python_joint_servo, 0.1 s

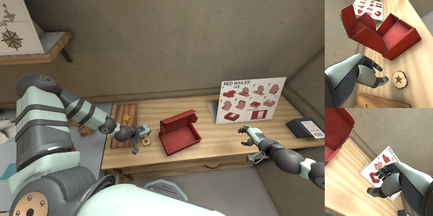R joints 132 93 35 134 29 29 -81, 440 -292 990, 25 6 -97, 94 22 26, 40, tips 13 13 105, 18 66 106, 3 66 105, -10 66 102. L joints 112 47 17 134 -5 39 -82, 374 182 879, 6 6 -100, -82 57 -2, 11, tips 13 -23 104, 13 -55 105, 6 -37 62, -8 -34 55. Torso joints 800. Base. Head 14 53. Camera 125 18 1525, 58 15 -80, 25 -97 0
right.servo_j([2.301, 1.619, 0.605, 2.341, 0.505, 0.505, -1.410])
right.gripper.move(0.040)
right.move_thumb(0.013, 0.013, 0.105)
right.move_index(0.018, 0.066, 0.106)
right.move_middle(0.003, 0.066, 0.105)
right.move_ring(-0.010, 0.066, 0.102)
left.servo_j([1.953, 0.815, 0.297, 2.336, -0.091, 0.687, -1.439])
left.gripper.move(0.011)
left.move_thumb(0.013, -0.023, 0.104)
left.move_index(0.013, -0.055, 0.105)
left.move_middle(0.006, -0.037, 0.062)
left.move_ring(-0.008, -0.034, 0.055)
torso.move(0.800)
base.move(0.000, 0.000, 0.000)
head.move(0.252, 0.925)

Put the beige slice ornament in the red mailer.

right.move_thumb(0.014, 0.014, 0.105)
right.move_index(0.018, 0.065, 0.106)
right.move_middle(0.004, 0.065, 0.106)
left.servo_j([1.952, 0.815, 0.298, 2.336, -0.092, 0.687, -1.441])
left.gripper.move(0.005)
left.move_thumb(0.013, -0.026, 0.104)
left.move_index(0.014, -0.050, 0.105)
head.move(0.253, 0.927)
